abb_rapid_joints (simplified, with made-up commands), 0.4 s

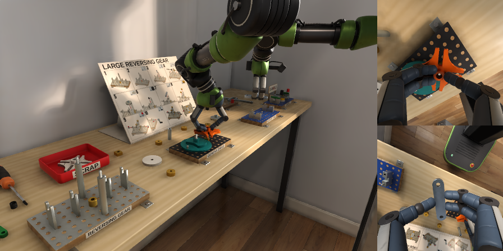R joints -21 -23 113 -40 -85 -96, 330 -200 953, 0 0 -100, -48 87 0, 13, tips 0 -16 129, 12 15 131, -12 15 130. L joints -28 14 59 37 -86 66, 423 -35 857, 1 1 -100, -70 -71 -2, 12, tips 0 15 129, 12 -14 130, -12 -14 131. Torso joints 835. Base. Camera -21 654 1177, 57 -74 -35, -79 -62 2
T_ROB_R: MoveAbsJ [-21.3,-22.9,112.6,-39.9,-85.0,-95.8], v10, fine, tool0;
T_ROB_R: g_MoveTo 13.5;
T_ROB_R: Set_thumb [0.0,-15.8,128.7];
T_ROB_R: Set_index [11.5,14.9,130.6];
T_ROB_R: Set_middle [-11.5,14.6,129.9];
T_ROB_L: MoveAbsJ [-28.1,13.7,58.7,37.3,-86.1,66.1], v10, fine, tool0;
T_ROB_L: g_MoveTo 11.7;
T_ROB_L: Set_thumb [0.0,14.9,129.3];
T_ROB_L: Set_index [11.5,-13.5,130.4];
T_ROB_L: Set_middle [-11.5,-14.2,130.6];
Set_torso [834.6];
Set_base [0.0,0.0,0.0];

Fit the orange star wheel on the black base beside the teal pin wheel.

T_ROB_R: g_MoveTo 0.0;
T_ROB_R: Set_thumb [0.0,-10.5,126.1];
T_ROB_R: Set_index [11.5,10.5,128.9];
T_ROB_R: Set_middle [-11.5,10.3,127.8];
T_ROB_L: MoveAbsJ [-28.0,14.4,57.2,37.6,-86.1,65.8], v20, fine, tool0;
T_ROB_L: g_MoveTo 0.0;
T_ROB_L: Set_thumb [0.0,11.8,128.2];
T_ROB_L: Set_index [11.5,-10.3,128.7];
T_ROB_L: Set_middle [-11.5,-9.4,128.4];
Set_base [0.1,0.0,0.0];
